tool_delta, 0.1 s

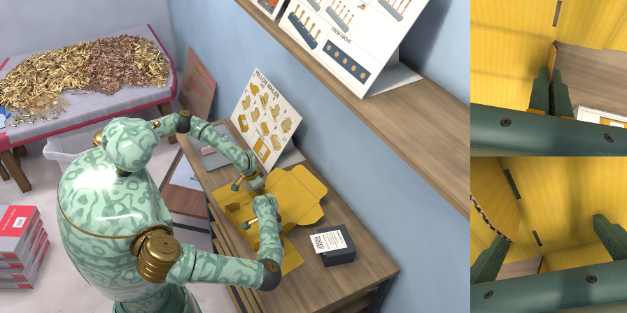R 87 1329 885, 15 99 9, -50 0 87, 105. L 38 1290 1078, 23 96 14, -51 -1 86, 3. Base. Camera 1346, -3 71 70, 100 4 0

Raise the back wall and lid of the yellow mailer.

R501498511501500502499 L518496496501503502501 B500500500
